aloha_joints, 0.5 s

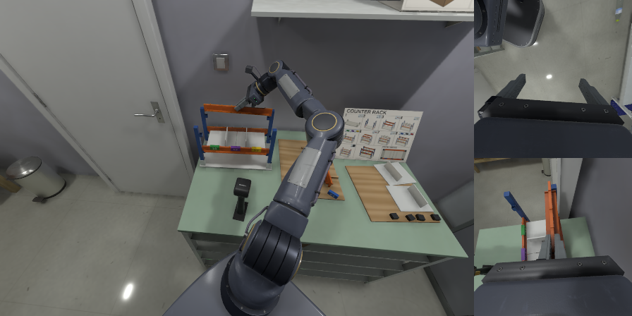R joints -107 -49 -109 47 -24 78 110, 530 -567 277, 56 43 -71, 61 -79 0, 6. L joints 43 -29 -22 123 -21 67 -39, 90 440 253, 0 0 -100, -34 94 0, 110. Torso joints 414. Base. Head -45 48. Camera 26 -57 743, 47 -47 -75, -71 -71 0
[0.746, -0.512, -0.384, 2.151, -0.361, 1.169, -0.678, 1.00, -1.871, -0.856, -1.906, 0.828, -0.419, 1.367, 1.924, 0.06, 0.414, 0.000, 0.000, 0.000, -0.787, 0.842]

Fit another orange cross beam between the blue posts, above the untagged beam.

[0.746, -0.512, -0.384, 2.152, -0.361, 1.168, -0.678, 1.00, -1.990, -0.941, -1.941, 0.624, -0.461, 1.475, 1.835, 0.00, 0.414, 0.000, 0.000, 0.000, -0.784, 0.842]
